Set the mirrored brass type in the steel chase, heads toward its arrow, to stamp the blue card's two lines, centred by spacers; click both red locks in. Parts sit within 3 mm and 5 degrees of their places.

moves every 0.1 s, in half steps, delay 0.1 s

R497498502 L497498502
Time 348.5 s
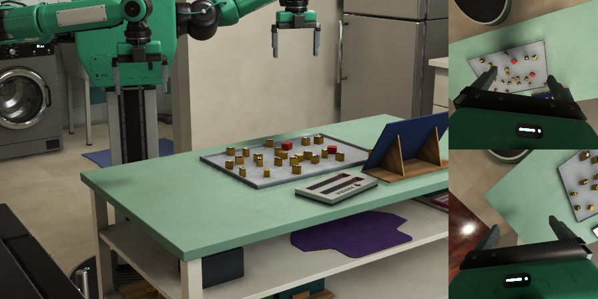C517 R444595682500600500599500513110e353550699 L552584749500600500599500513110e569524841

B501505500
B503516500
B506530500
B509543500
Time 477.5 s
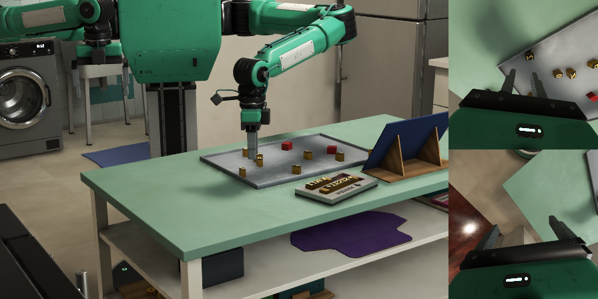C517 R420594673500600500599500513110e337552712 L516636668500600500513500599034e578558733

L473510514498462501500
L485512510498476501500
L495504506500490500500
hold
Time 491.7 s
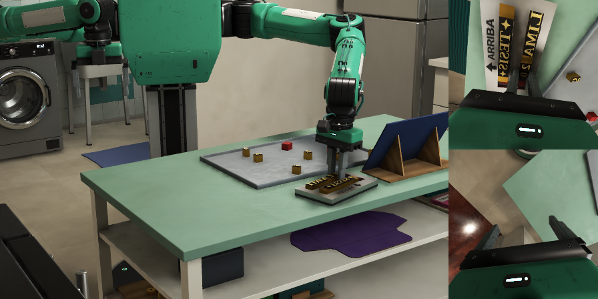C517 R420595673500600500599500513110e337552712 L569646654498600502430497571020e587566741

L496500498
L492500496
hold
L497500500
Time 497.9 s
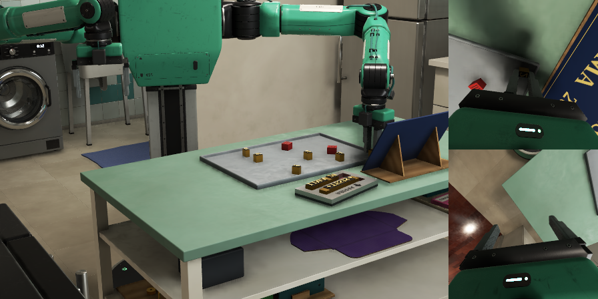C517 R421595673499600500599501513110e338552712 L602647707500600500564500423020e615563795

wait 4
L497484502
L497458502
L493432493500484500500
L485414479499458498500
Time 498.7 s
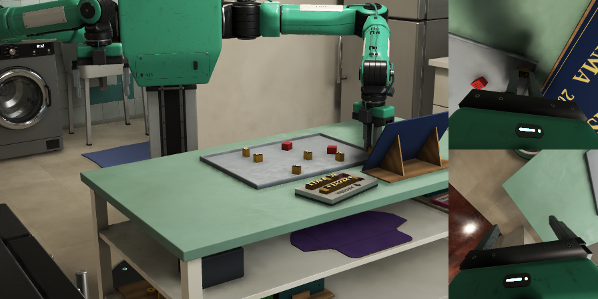C517 R421595673499600500599501513110e338552712 L602645707500600500564500423020e615563796

L476424463499434498500
L472454453498418497500e488486448
L470480450499410496500e488490440
L470490450499408496500e483490434
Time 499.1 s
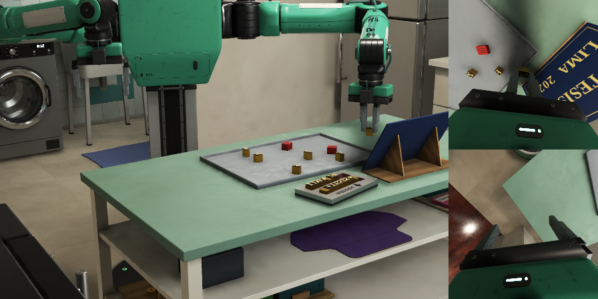C517 R421595673499600500599501513110e338552712 L599630701501600499588499452020e614560791

L470496453499408496500
L469496451499408496500
L469498451500408497500
L469496451502406496500
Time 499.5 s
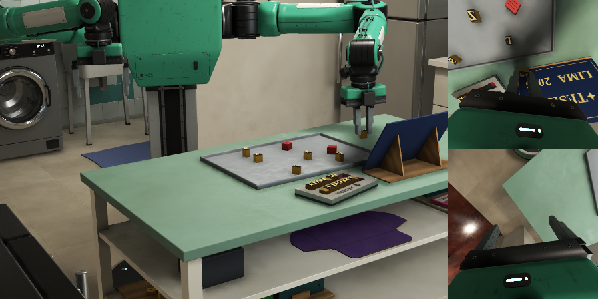C517 R421595673499600500599501513110e338552712 L591628689505600502596495528020e611559777

L470496453502406496500e469498431
L468496454502408496500e467492435
L467496452503408498500
L467496452503408498500
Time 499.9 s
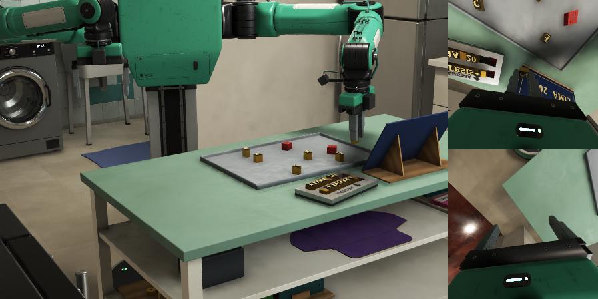C517 R421595673499600500599501513110e338553712 L585628678504600507554492584020e604558763

L467498452502408499500
L466498451503408500500e460504443
L467502452503410500500e460504445
L468512454503412500500e460512445
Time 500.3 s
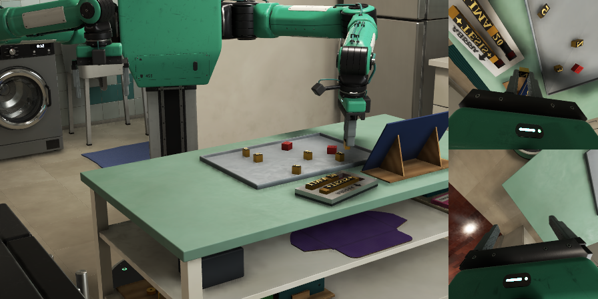C517 R421595673499600500599501513110e338552712 L578628666498599511487489598020e596559751

L473530461503424500500e462522453
L480546468501442502500
L487552482500464500500
L494544495500484500500
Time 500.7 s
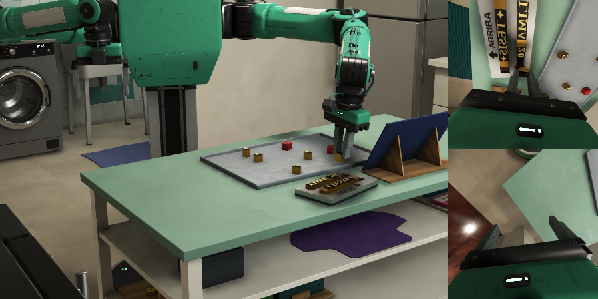C517 R420595673500600500599500513110e338552712 L572635657491599511436486575020e589563743

L497528500
L498510501
hold
L500498503500498500500
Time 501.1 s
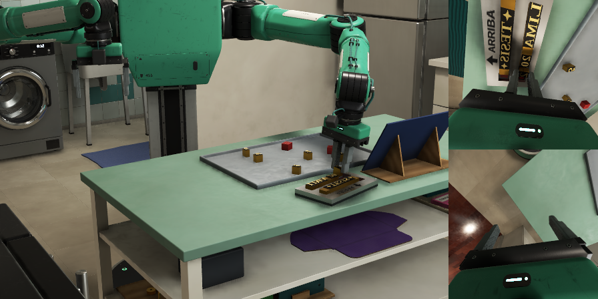C517 R421595673500600500599500513110e338552712 L571642656490599510431486571020e588567741

hold
hold
L498502504
L498508504
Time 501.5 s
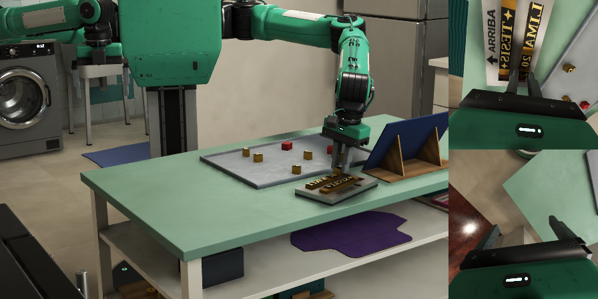C517 R421595673500600500599500513110e338552712 L571642656490599510430486570020e588567741

L500508503
L501504502
hold
L500498500499498498500
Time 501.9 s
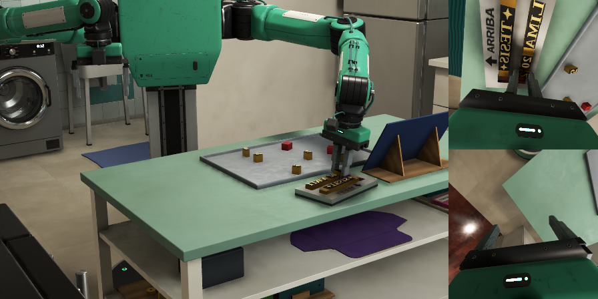C517 R421595673500600500599500513110e338552712 L571644656490599510430486570020e588568741

L500502500494498495500
L500506503488500489500
L500508503485500486500
L498508501488500486500
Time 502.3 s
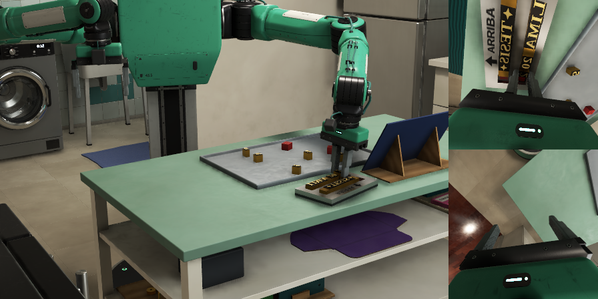C517 R420595673500600500599500513110e338552712 L571645656494600506429492570020e589567743

L497506500
L496502498
L495500496
L495500496
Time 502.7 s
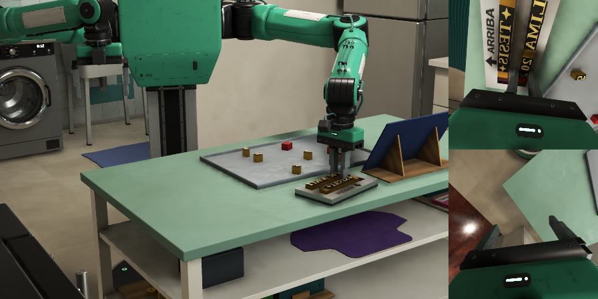C517 R420595673500600500599500513110e338552712 L571647656500600501429499570020e590567744

L496500498
L497500500497500500500
hold
hold
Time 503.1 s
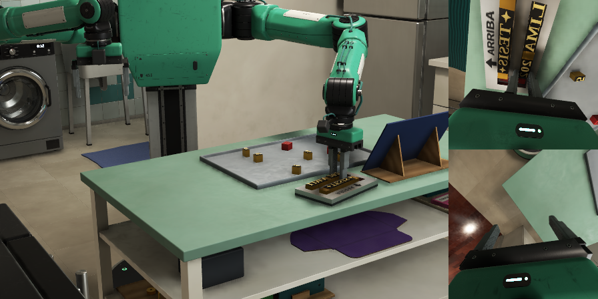C517 R421595673500600500599500513110e338552712 L570647656500600500429500571020e590567744

L497500500500500500514
hold
L498500501
hold
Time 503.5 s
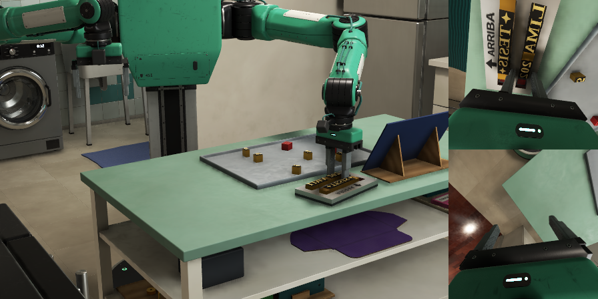C517 R421595673500600500599500513110e338553712 L570647655500600500429500571034e590567743

hold
hold
L498494501
L497470502500502500500e497484495
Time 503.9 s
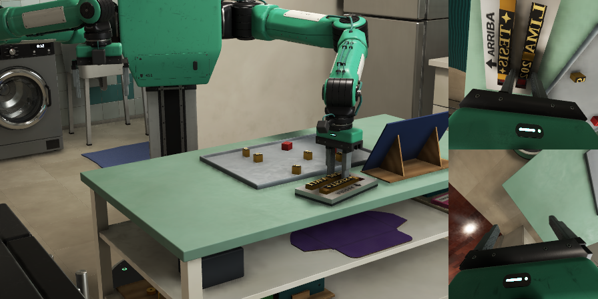C517 R421595673500600500599500513110e338552712 L570647655500600500429500571034e590567743

L495448506500510500500e500474497
L488442514500540500500e505476504
L479452519500572500500e506482505
L472470519500586500500e503490505
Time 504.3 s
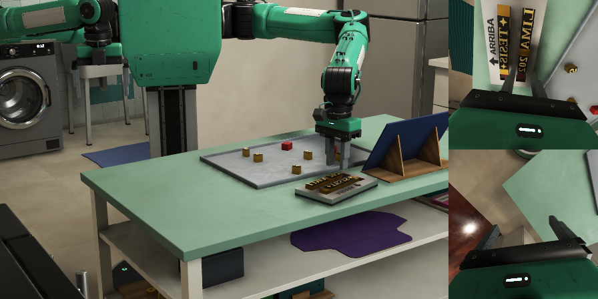C517 R421595673500600500599500513110e338552712 L569639656500600500440500580034e591562745

L472488522500590500500e503496505
L472496522500592500500
L472498522500592500500
L470500523501592502500
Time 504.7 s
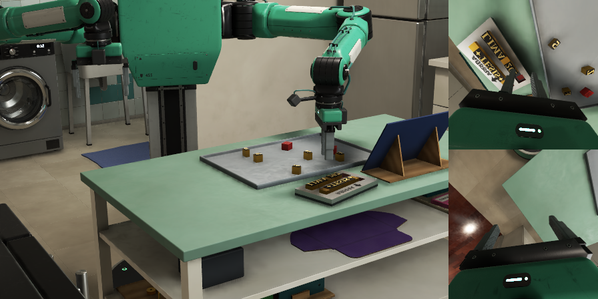C517 R421595673500600500599500513110e338552712 L563635660500600500503500600034e593560747

L472500522500592500500e500502497
L472500522500592500500e500498500
L469498522500592500500e497498500
L469498522500594500500e498500497
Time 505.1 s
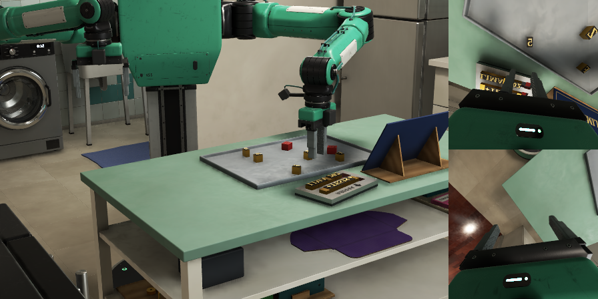C517 R421595673500600500599500513110e338552712 L557635665500600500567500574034e595561749

L472500522500592500500e498502497
L473500521500590500500e498502497
L473500521500588500500e498504497
L477502519500578500500e497504495
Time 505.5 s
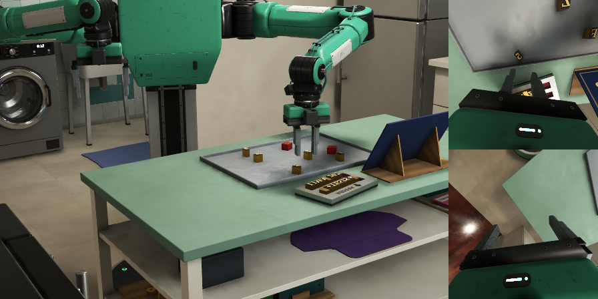C517 R421595673500600500599500513110e338552712 L550635669500600500599500512034e595560749

L480504516502566499500
L485508513500550500500
L488512511500536500500
L495508506500518500500
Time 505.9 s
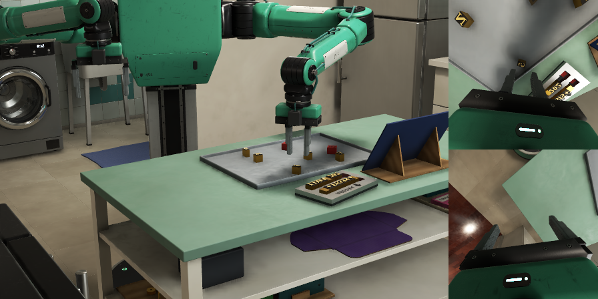C517 R420595673500600500599500513110e338552712 L546637673500600500593500462034e595561749

hold
L500498503500500500500
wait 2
L498498501
L498506501
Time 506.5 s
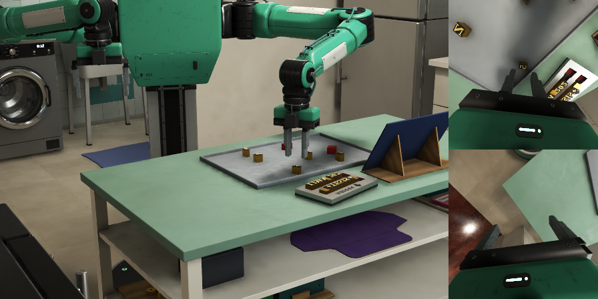C517 R421595673500600500599500513110e338552712 L545638673500600500589500455034e595562749

L497518502
L498528504
L500532503
L500530503
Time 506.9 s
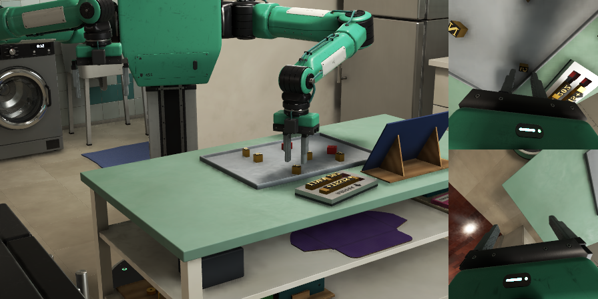C517 R421595673500600500599500513110e338552712 L545643673500600500589500455034e595564749

L498520501
L498510501
hold
hold
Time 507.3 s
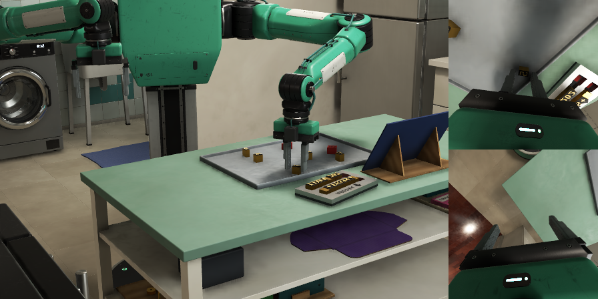C517 R421595673500600500599500513110e338552712 L545647673500600500589500455034e594566749

L500498503
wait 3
L500500503e495494493
Le497494495
hold
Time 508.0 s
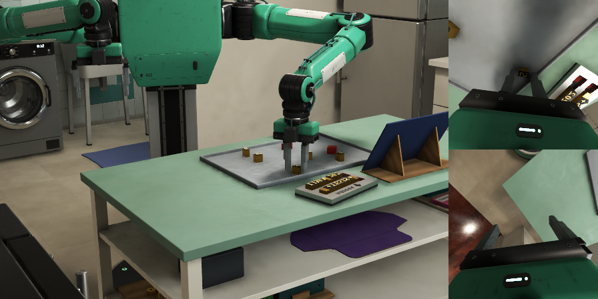C517 R421595673500600500599500513110e338552712 L545648674500600500589500455034e594566748

L500496503
hold
L500498503500498500466
hold
L500498503500500500500
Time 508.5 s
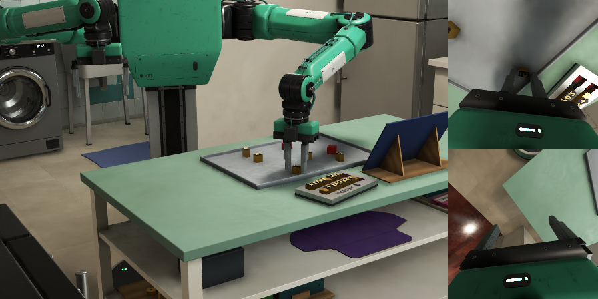C517 R421595673500600500599500513110e338553712 L545647674500600500589500455024e594565748

hold
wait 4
L498494501
L500470500500496500500
L504446499500486500500
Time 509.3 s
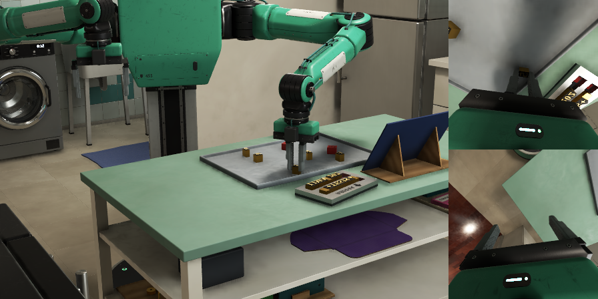C517 R421595673500600500599500513110e338553712 L545647674500600500589500455020e594565749

L515444494499456498500
L528456488499426496500
L534474486501410494500e495490493
L536488485501406494500e492490491
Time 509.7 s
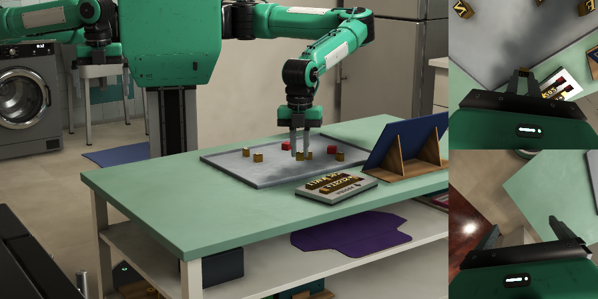C517 R420595673500600500599500513110e338553712 L549637672501600500599499486020e595562750

L535496483501406494500e492498489
L533498484501406494500e489504488
L532498487502404496500e490504485
L532498487502404496500e490504485
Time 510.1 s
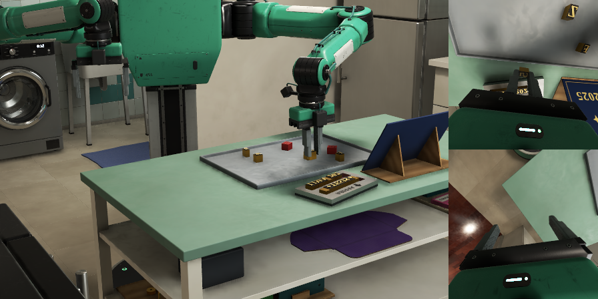C517 R421595673500600500599500513110e338552712 L556636668504600503583495555020e594561748

L534498486502406496500e489504484
L533498484503406498500e488506486
L531498485504406499500e489502484
L530498487504406499500
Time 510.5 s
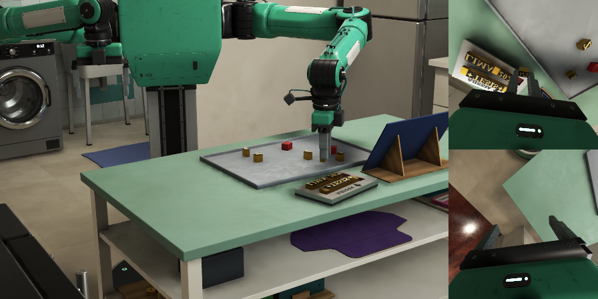C517 R421595673500600500599500513110e338552712 L564636664502600509525491596020e593561746

L529498485504408499500
L527504486503414500500
L524510488503424500500
L519514489501438502500e491510487
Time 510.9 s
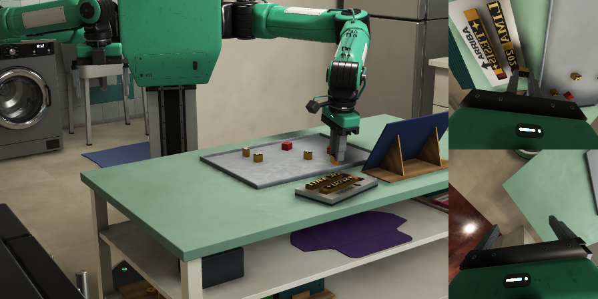C517 R421595673500600500599500513110e338552712 L571637661495599511457488590020e591563745

L511522492501460502500
L505526497500480500500
L501518502500492500500
hold
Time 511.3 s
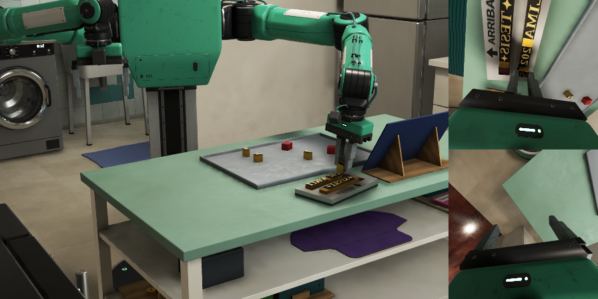C517 R421595673500600500599500513110e338553712 L574642659490599510431486571020e590565744

hold
hold
hold
L497502500
L497506500
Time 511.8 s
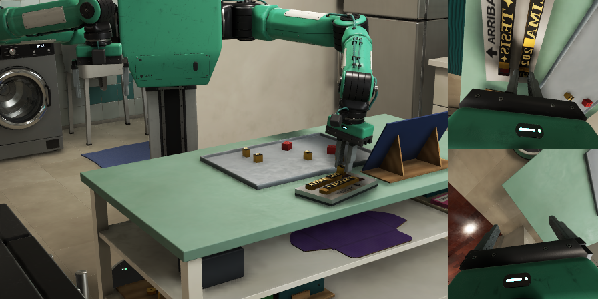C517 R421595673500600500599500513110e338553712 L574643659490599510430486570020e590566744

L497506502
L498504501
L500502500
L502500499499500498500
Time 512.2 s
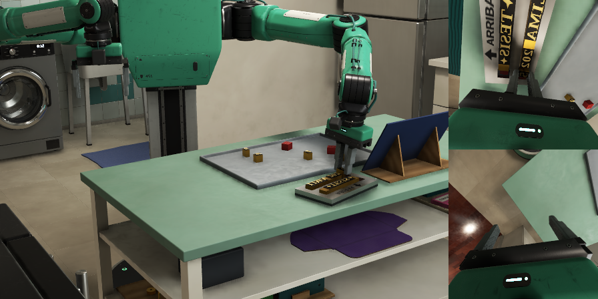C517 R421595673500600500599500513110e338553712 L574644658490599510430486570020e590567743

L501502502494500495500
L500506503489500488500
L500508503488500486500
L498508501488500489500
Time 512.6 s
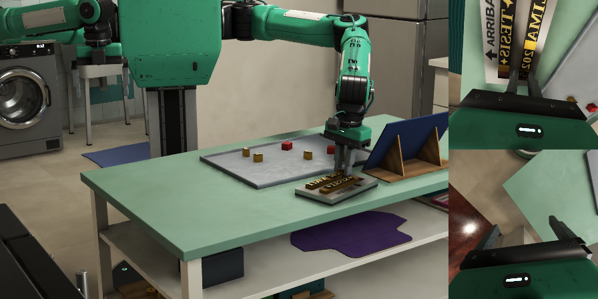C517 R420595673500600500599500513110e338553712 L574645658494600506430492571020e591566745

L497504500491500494500
L496502498
L495500496
L495500496
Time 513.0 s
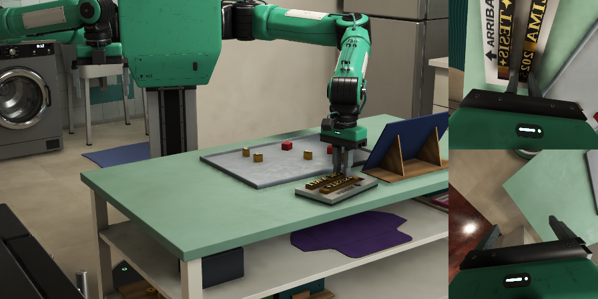C517 R421595673500600500599500513110e338553712 L573647658500600500429500571020e592566746

L496500498
L497500500
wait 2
L497500500500500500514
hold
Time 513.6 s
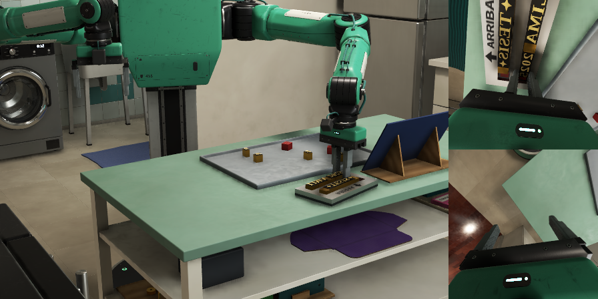C517 R421595673500600500599500513110e338553712 L573647658500600500429500571020e592566746

hold
hold
hold
hold
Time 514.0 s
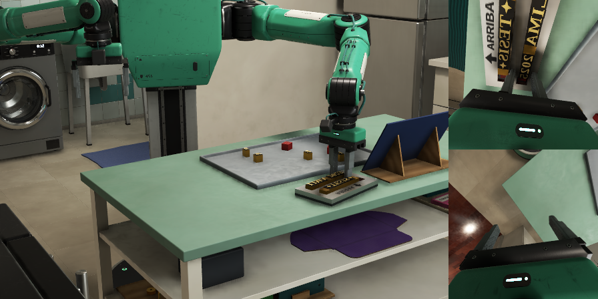C517 R421595673500600500599500513110e338553712 L572647657500600500430500571034e592566745

L498484504
L497460507500502500500
L491446528499514498500e516472516
L474446564499532498500e533470540
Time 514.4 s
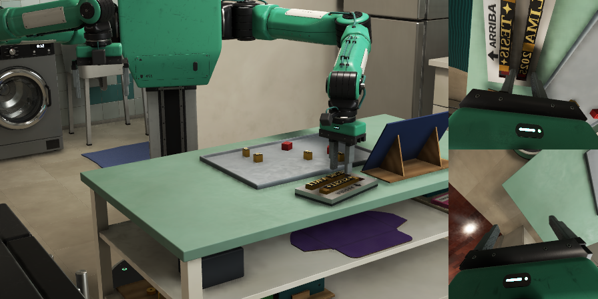C517 R421595673500600500599500513110e338553712 L572642658500600500431500572034e593564746

L463460594500548500500e543476562
L457480610501558502500e543486565
L455494617501562502500e540494567
L453498615500562500500
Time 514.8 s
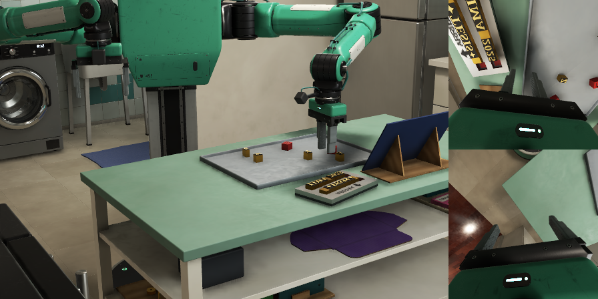C517 R421594673500600500599500513110e338553712 L564635679500600499462501593034e602559759

L453504618502562499500
L453504618503562500500
L454502615503560500500
Re503504498 L454502615503560500500e517500549
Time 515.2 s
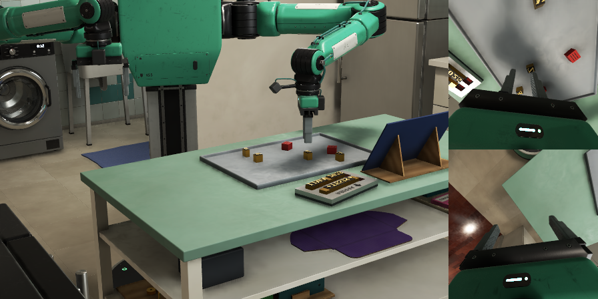C517 R421595673500600500599500513110e338552712 L554635704500600499508501600034e609559774

L458504605503556500500e514502541
L462506592503548500500e511506536
L471510574501538502500e506506525
L478514552500528500500e504506517
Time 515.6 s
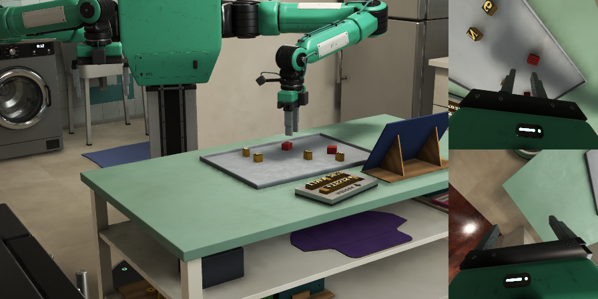C517 R421595673500600500599500513110e338552712 L546636725500600500546500589034e613560785

L486512532500518500500e501504504
L493504515
hold
hold
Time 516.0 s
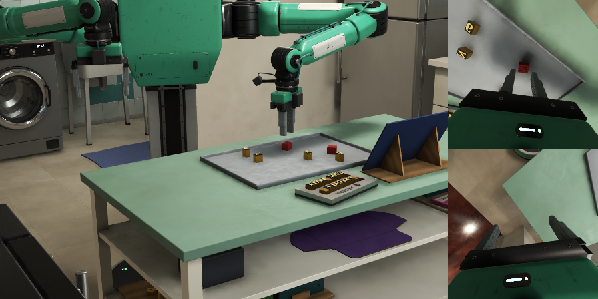C517 R421595673500600500599500513110e338553712 L544638731500600499555501583034e614561788

hold
L500512500502500499505
L500524500
L500530500500500500500
L500532503
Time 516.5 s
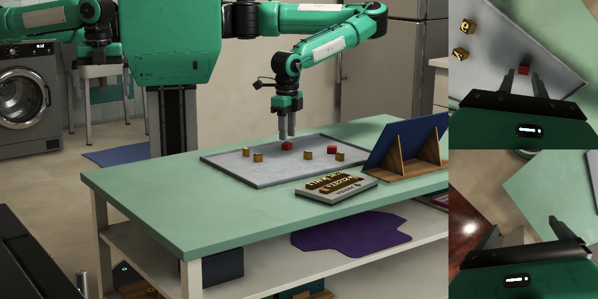C517 R421595673500600500599500513110e338553712 L544642731500600500555500583039e613561787

L500524503
L500514503
L498506501
hold
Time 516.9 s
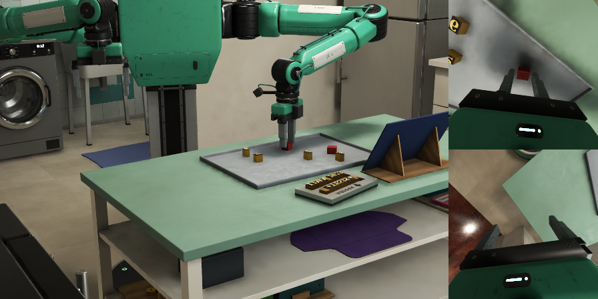C517 R421595673500600500599500513110e338553712 L544647731500600500555500583039e613563786

hold
hold
L498498501492500489500
L498496501485500479500
L498496501490500485500
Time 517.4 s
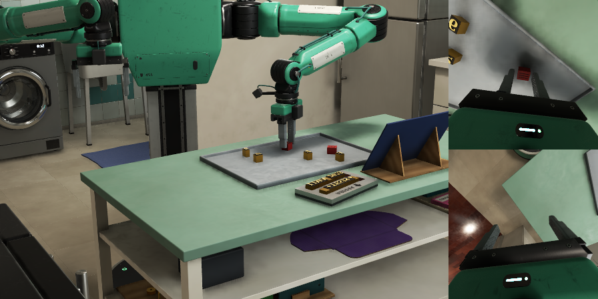C517 R421595673499600500599500513110e338553712 L544647731503600498555500583039e613564785

hold
hold
L500498503500500500461
hold
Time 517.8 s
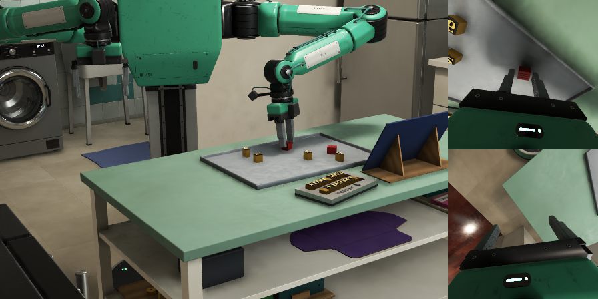C517 R421595673500600500599500513110e338553712 L544647731510599493555500583039e612564783

hold
hold
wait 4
L500494503
L500474500500498500500
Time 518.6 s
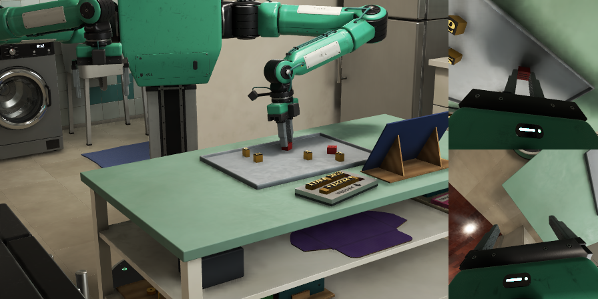C517 R421595673500600500599500513110e338553712 L544647731510599493555500583025e612564783

L506452491500494500500
Re502502499 L521446461503478500500e498476490
L540452428506462501500e489476471
L550470407507452503500e485484457
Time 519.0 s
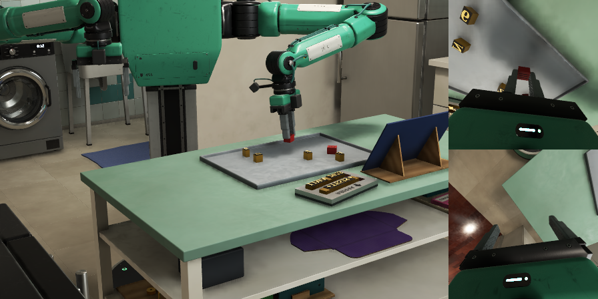C517 R421595673500600500599500513110e338553712 L546639727510599495548500587025e613561784

L554486396507446503500
L556492395505444504500
L554494396505446504500
L554496396503446505500e473502436
